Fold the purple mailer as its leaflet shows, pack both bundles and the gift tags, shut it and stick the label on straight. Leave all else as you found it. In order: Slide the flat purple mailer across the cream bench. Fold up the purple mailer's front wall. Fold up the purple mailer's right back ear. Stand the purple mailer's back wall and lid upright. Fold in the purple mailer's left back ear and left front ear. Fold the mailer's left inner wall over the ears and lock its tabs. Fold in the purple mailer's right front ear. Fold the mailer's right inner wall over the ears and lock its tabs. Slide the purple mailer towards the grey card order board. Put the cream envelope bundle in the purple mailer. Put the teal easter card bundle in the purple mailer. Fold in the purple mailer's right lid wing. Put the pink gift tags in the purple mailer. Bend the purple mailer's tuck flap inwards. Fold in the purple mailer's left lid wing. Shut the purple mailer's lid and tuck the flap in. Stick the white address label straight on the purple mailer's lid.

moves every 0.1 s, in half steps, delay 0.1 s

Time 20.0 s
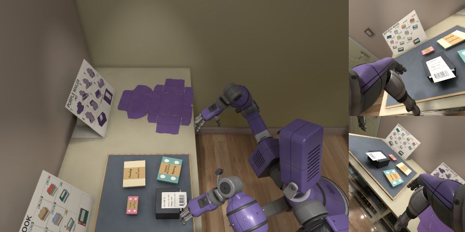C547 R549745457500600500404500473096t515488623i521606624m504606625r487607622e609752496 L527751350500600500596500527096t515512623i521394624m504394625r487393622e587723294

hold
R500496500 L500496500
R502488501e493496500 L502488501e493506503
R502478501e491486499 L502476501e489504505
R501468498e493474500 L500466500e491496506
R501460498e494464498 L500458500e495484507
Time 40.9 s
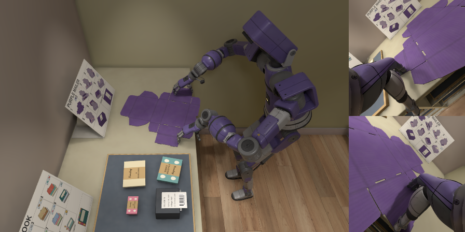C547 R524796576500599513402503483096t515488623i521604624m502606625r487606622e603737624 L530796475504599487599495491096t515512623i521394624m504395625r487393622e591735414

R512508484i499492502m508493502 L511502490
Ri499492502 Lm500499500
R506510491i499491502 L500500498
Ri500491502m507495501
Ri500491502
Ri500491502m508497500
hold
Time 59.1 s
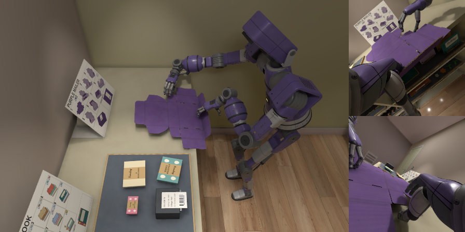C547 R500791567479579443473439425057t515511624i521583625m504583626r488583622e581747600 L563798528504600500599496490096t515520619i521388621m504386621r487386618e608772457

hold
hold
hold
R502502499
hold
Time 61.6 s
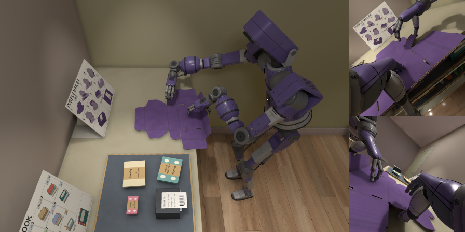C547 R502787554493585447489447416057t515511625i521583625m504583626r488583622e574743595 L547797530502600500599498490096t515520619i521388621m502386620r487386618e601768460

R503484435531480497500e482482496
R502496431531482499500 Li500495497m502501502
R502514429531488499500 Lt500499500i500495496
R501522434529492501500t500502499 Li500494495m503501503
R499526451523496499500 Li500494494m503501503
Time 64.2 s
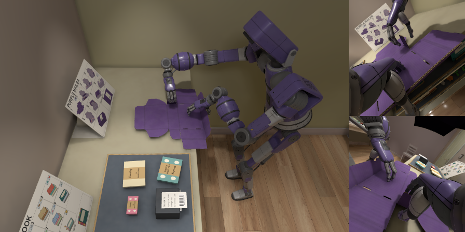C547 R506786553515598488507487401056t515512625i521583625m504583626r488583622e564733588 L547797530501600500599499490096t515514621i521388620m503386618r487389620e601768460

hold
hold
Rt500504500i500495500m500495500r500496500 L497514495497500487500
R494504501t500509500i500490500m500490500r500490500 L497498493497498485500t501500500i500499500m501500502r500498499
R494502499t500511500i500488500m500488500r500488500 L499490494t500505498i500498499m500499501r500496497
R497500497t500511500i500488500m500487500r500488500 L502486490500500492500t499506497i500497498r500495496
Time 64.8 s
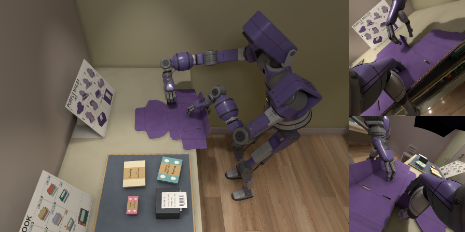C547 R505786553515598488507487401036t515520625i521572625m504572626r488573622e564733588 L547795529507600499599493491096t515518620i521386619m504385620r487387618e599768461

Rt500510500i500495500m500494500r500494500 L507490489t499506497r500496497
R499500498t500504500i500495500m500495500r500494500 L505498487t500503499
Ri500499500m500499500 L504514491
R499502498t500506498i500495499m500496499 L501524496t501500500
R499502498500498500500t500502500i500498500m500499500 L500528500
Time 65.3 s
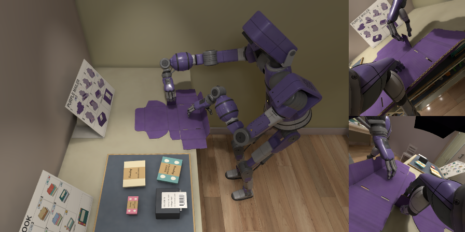C547 R504786552515598488507487401023t515527625i521566625m504566625r488566622e563732587 L548796527508600500599492490096t515522618i521384618m503385619r487384616e600768459

Rt500506498i500497499m500498499 L500528498m501499500
Rt501510497i499495499m500497499 L500528498m501498501
Rt500499500i500501500m500501500
Ri500502501m500501501 Lm502497503
Rm500502501
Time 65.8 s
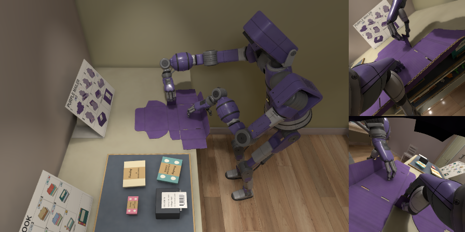C547 R505786552515598488508487401019t515531624i521564625m504565625r488565622e563732586 L547797527504600500599497490096t515522618i521384618m503386618r487384616e602769459

Lm502496503
Lm502495502
hold
R498502501 Lm503494502
hold
Lm503494501
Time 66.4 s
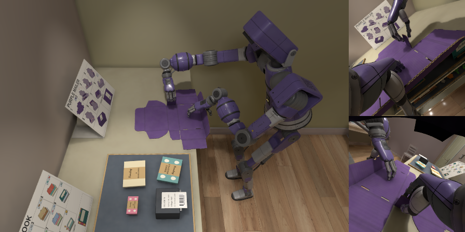C547 R505786552515598488508487401020t515529624i521565625m504565626r488565622e563732586 L547797527503600500600497491096t515522618i521384618m503386620r487384616e602769458

Lm503493500
hold
R498502501t500504500i500495500m500494500r500494500 Lm503492500
R501502502 L499528498
R501502504i500495500m500494500r500494499 L499530498
Rt500503501i500494500m500494500r500494499 Lm503494500
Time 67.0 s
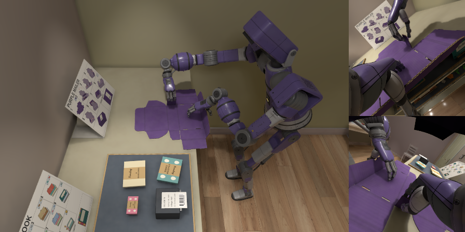C547 R505786552515598488508487401012t515533624i521560625m504559626r488560622e564733587 L547798527502600500600498491096t515522618i521384618m504381619r487384616e602769458

Rt500503501i500495500m500494500r500494500
Rt500504500i500494500m500494500 Lm502501502
Rt500506500i500494500m500495500r500495500 Lm501505503
Rt500506500 Li500500501m501507504
Rt500503499i500497499m500498499r500496500 Lt501500500m500509504
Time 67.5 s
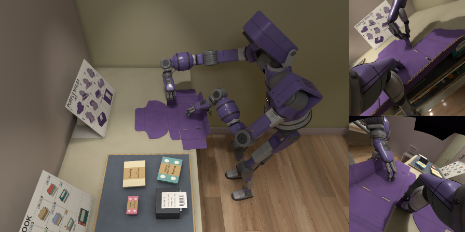C547 R505786552515598488508487401001t515537625i521553626m504552626r487552622e564732587 L547798527502600500600498490096t516522617i521384618m505375617r487384616e602769458

Rt501510496i499495497m501496497r500496499 Lt499498501m499509503
Rt502518492i499491495m501494496 Lt499494502i500503500m499511503r500505503
Rt502521491i499490496m501494497r501496498 Lt499492503i500504501r501500500
Rm500494497 Lr500499500
Lt500492502i500505502m499511504
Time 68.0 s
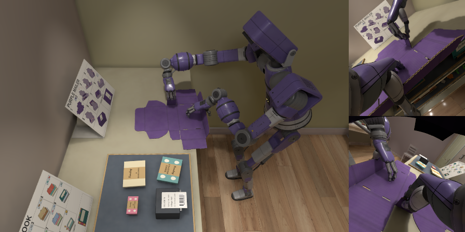C547 R505786552515598488508487401000t516538624i521551625m504551625r487551622e564733587 L547798527503600500599497490096t515516620i521385618m505377616r488385616e602769458

Lt500487504i500509504m499513505r500504503
R500500500501502502500 Lt500489503i500509503r500500499
R508500500503502515500 Lt500493502i500508503r500505502
R518498500504502528500e552520576 Lt500501500i500506502m499511504
R527498498504502536500e564518587 Lt500503499i500504502m499509504
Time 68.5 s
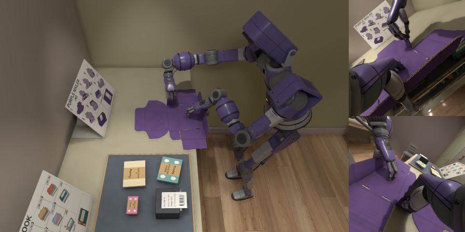C547 R507785552501600490509490401000t515538624i521551625m503551625r487551622e569735596 L546798527503600501599497490096t515506623i521387619m505380617r488387618e602769458

R533500498505502538500 Lt500505499i500503502r500502502
R538504497505502538500 Lt500507498i500502501m500507503r500496498
R542508497506502536500 Lt500508498i500501501m500507503
R546518496507504532500 Lt500512495i500498499m500505502r500497498
R552528496509508525500 Lt500510496m499506503
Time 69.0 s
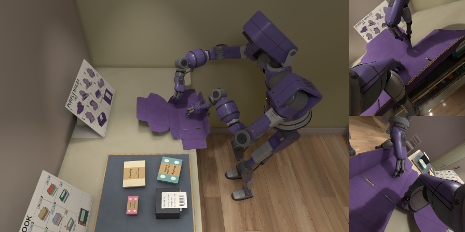C547 R514785551470595496509498400000t513538624i521550625m503551625r487551622e586737614 L547798527503600501599497490096t515516620i521386619m504378617r487384616e602769458

R543532494507514512500 Lm499508504
R524526495t506520493i500492497 Lt500503499i501499500m499510505
R509520498 Lm500512506
Rt508520492m501495498 Lm499513506
Lt501500500m499514507
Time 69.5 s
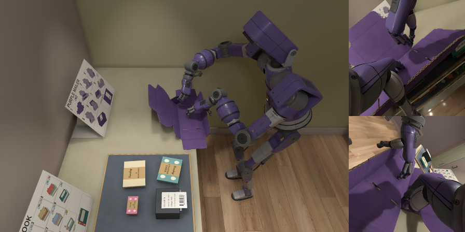C547 R519788550463593501503502400000t512538624i522550625m504551625r487551622e592737618 L547798527503600500599497490096t516523617i521384619m504377617r487384616e602769458

Lt500499500m499516506
R498502501500500500500 L498502500500500500500m499517507
Rt509521492i498492496 Lm499518507
Lt498499500i500501500m500515505
hold
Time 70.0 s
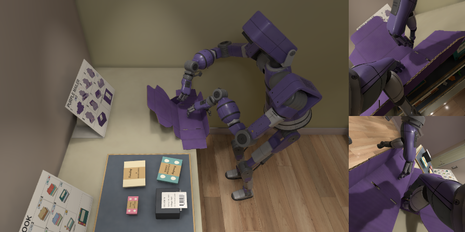C547 R519787550462593501503502400000t513538624i521551625m504551625r487552622e592737618 L546797527499600500599501490096t516522617i522384618m503387622r487384616e602769458

R500506500 Lm500509502
R502508499500502498500 L504510499500500492500t500501500m500508502
R511522496503512497500t509520492r501494497 L507520497498498483500m500507501
R522536493506522493500 L514532495497498477500m500506501
R523544489506532491500 L514536493497498477500m500506502
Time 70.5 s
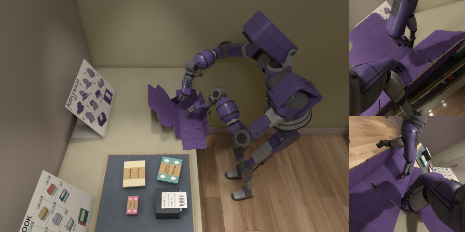C547 R522790549464593507493504400000t514538624i520551625m504551625r487552622e592737618 L547797527505600501599495490096t515522618i521385618m504383618r487384616e601769459

R514542485502538490500
R504536484498542491500
R498532489494540492500 L505534495m500512506
R497526495493528494500
R498522500497514497500 Lm500512507
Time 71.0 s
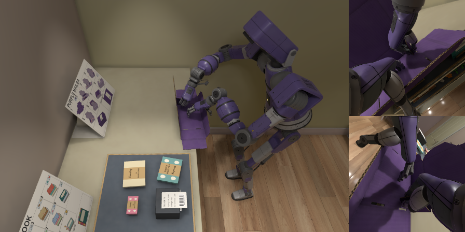C547 R523795545471595513466502406000t517538624i520551625m504551625r488551621e594743615 L547798527504600501599496491096t515522617i522385618m504382617r487384616e602769459

R497518503499508498500 Lm500513507
Rr501496498
Lm500513507
hold
L505534495496500481500m500514507
Rt504520493r500497498 Lm500514507
R497514505t504522491i500490496m500494498 L506532493498500481500t500498501i500502501m500510505r500503502
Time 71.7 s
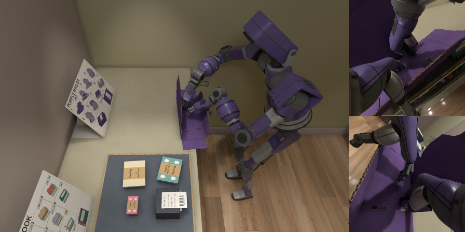C547 R523796545471595513463502407000t517538624i520551625m504551625r488551621e595744615 L547797527503600500600497491096t515522617i521385618m504383619r487384616e602769459

R497516505t504527488i499487494m500492497r500496498 L507510479504498482500t500495503i500505503m500507505r500506503
R497520505t504528487i499486494m501492496 L505484462512496484500m500507504r500506503
R499524506 L500472447520492492500t500498501i500504503m498510504
R496526507t502528487i500485493m501492496r501498500 L497470442530488503500t500497501i500504502
R498528508 L498478440535486508500t500485504i499510503m500506501e551506424
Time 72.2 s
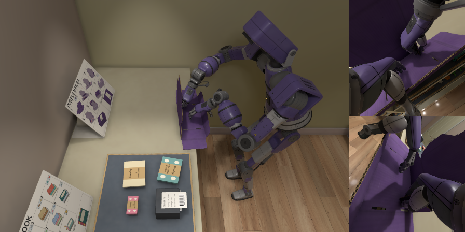C547 R523796545471595512463501407000t517538624i521550625m504550625r487550621e595744615 L548792518504599515600497495096t515518620i521390622m504390623r487390620e608771449

L498480440535488508500t500499500i500501500m500501500
Ri495487494r500498499 L498482438533488510500t500499500i500501500
R504530507 L499484434528488513500t500506499i500495499
L501488424520490513500
L501490418509492512500
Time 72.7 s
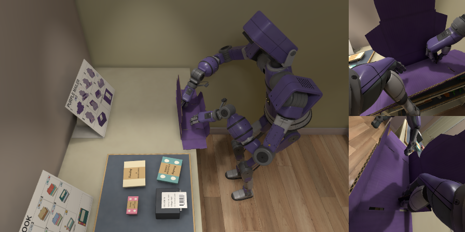C547 R522796545471595512463500407000t519537625i526548624m503549624r488550621e594744615 L548787501491591540600507506096t515515621i521391623m504391623r487390620e624770429

L500492412504492511500
L498494413499494512500
L477496439497494512500e522474458
L451498472497492512500e489494495
L436498493498486510500
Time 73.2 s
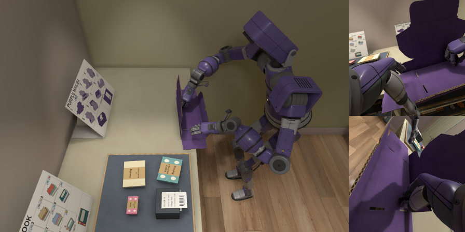C547 R522796545471595512463501407000t519537625i526548624m503549625r488550621e594744615 L543785483478589540598518512096t515516621i521391623m504391623r487390620e632764417

L434502499499478506500
L439504506500474498500
L445510516503472488500t501498501
L463512516504482482500
L483512512505496479500t501497501
